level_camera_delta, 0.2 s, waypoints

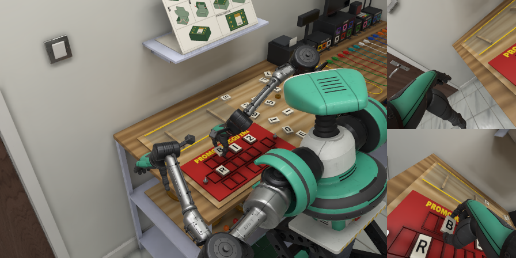R 56 982 1121, 1 100 0, -53 1 85, 24, tips 15 20 124, 14 73 125, 6 45 63, -10 42 56, -22 41 51. L -165 917 914, 0 100 -1, 64 -1 -77, 96, tips 15 12 123, 21 -106 124, 4 -106 125, -13 -107 122, -28 -104 102. Base. Camera 1898, -3 62 79, 100 5 0

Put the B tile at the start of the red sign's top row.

R474505483500489501484t501515497i503485497m500499500r500500500l500500500 L500500500501499500500 B500500500
